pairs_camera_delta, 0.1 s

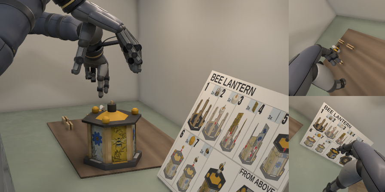R -78 -58 966, 1 98 22, 97 -7 25, 96, tips 15 -12 123, 21 106 124, 4 106 125, -13 107 122, -28 104 102. L -133 -15 1518, 1 98 22, -4 22 -97, 42, tips 15 -18 125, 24 -75 125, 7 -75 125, -10 -40 66, -21 -40 59. Camera 470, -1 -98 -22

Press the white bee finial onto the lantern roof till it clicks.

R: position x=+0 y=+0 z=+0 | L: position x=-5 y=+1 z=+53 rotation rx=-0.1 ry=-7.8 rz=-1.8 grip=+1 thumb thumb_x=+0 thumb_y=+0 thumb_z=+0 index index_x=+0 index_y=+0 index_z=+0 middle middle_x=+0 middle_y=-1 middle_z=+0 ring ring_x=+0 ring_y=+0 ring_z=-1 little little_x=+0 little_y=+0 little_z=+1
